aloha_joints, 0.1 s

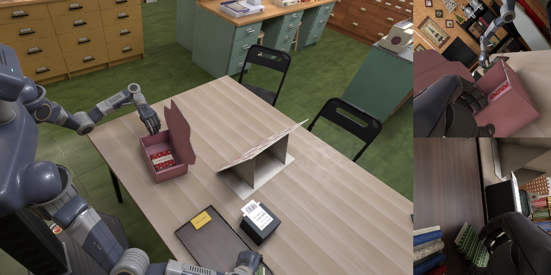R joints 60 65 -42 28 82 -66 -114, 579 -603 23, 41 -30 -86, 62 79 2, 40, tips 15 19 124, 21 75 125, 4 72 125, -12 69 121, -28 71 109. L joints 35 42 -27 64 90 -101 -88, 515 161 80, 10 -55 -83, 6 83 -55, 30, tips 15 -24 125, 21 -69 125, 4 -69 126, -12 -70 122, -27 -72 110. Torso joints 466. Base. Camera 197 -702 992, 43 55 -71, 85 -52 11
[0.612, 0.729, -0.474, 1.120, 1.579, -1.760, -1.541, 0.32, 0.015, -0.024, 0.125, 0.021, -0.069, 0.125, 0.004, -0.069, 0.126, -0.012, -0.070, 0.122, -0.027, -0.072, 0.110, 1.053, 1.138, -0.740, 0.497, 1.433, -1.160, -1.993, 0.41, 0.015, 0.019, 0.124, 0.021, 0.075, 0.125, 0.004, 0.072, 0.125, -0.012, 0.069, 0.121, -0.028, 0.071, 0.109, 0.466, 0.000, 0.000, 0.000]

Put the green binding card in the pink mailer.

[0.611, 0.727, -0.477, 1.116, 1.572, -1.758, -1.544, 0.30, 0.015, -0.024, 0.125, 0.020, -0.066, 0.125, 0.004, -0.068, 0.125, -0.012, -0.069, 0.122, -0.027, -0.072, 0.110, 1.050, 1.140, -0.741, 0.492, 1.432, -1.160, -1.993, 0.25, 0.016, 0.035, 0.121, 0.020, 0.063, 0.123, 0.004, 0.066, 0.124, -0.012, 0.067, 0.121, -0.028, 0.069, 0.109, 0.465, 0.000, 0.000, 0.000]
